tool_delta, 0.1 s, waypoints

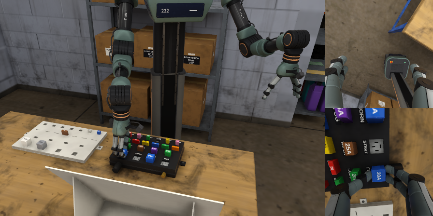R -143 632 794, -2 100 -5, -26 -5 -96, 23, tips 0 -21 145, 12 20 146, -12 19 147. L 507 475 983, 0 100 0, -98 0 -19, 126, tips 0 75 145, 12 -74 147, -12 -74 147. Base. Camera 678, 1 48 87, 100 -1 0

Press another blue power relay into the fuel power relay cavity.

R500501484500501500511t500494500i500506500m500507500 L500500500500500500500 B500500500
